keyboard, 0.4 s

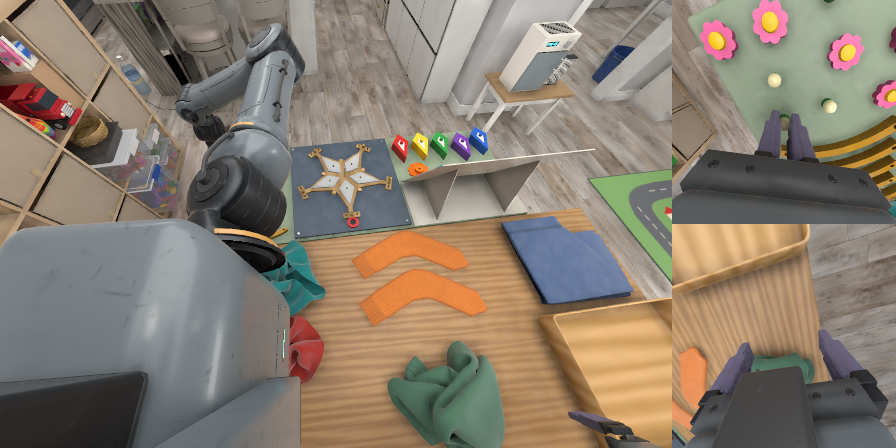R 478 559 -188, 14 99 3, 5 2 -100, 94. L -377 673 556, 0 100 0, 93 0 -38, 15. Base. Head 86 63. Camera 705, 0 89 45, 100 0 0

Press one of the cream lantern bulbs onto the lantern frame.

L> d76 r35 s11 x15
